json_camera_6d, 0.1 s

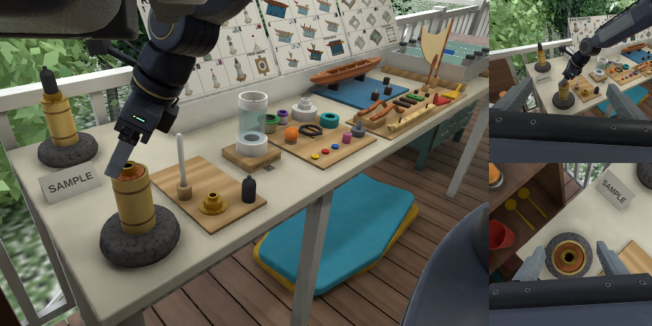R -193 -15 534, -53 70 48, -3 -58 82, 76. L -91 -65 124, -19 -27 94, 98 -5 19, 110. Camera 456, 2 -85 -53
{"right": {"position": [-0.193, -0.015, 0.534], "rotation": [-0.850, -0.417, -0.323, -0.025, -0.579, 0.815], "gripper": 0.076}, "left": {"position": [-0.091, -0.065, 0.124], "rotation": [0.004, -0.962, -0.274, 0.981, -0.049, 0.185], "gripper": 0.110}}

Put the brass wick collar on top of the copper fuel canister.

{"right": {"position": [-0.176, -0.047, 0.528], "rotation": [-0.823, -0.146, -0.548, -0.331, -0.662, 0.673], "gripper": 0.065}, "left": {"position": [-0.091, -0.065, 0.124], "rotation": [0.005, -0.962, -0.274, 0.981, -0.048, 0.186], "gripper": 0.110}}
